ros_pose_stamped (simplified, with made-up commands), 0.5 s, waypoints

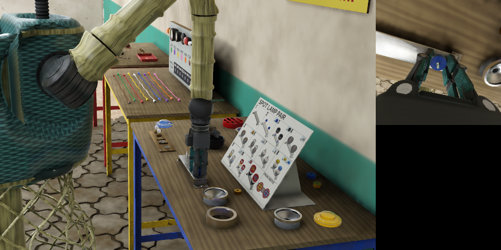R 524 -215 51, -1 1 -100, -22 -98 -1, 33. Base. Camera -313 -1633 751, 46 83 -31, 88 -48 3
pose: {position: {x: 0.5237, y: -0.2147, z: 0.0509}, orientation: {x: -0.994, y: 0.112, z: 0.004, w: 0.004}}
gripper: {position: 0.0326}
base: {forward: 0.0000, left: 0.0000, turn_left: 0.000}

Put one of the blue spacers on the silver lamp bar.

pose: {position: {x: 0.5233, y: -0.2141, z: 0.0507}, orientation: {x: -0.994, y: 0.112, z: 0.004, w: 0.004}}
gripper: {position: 0.0458}
base: {forward: 0.0001, left: 0.0000, turn_left: 0.000}
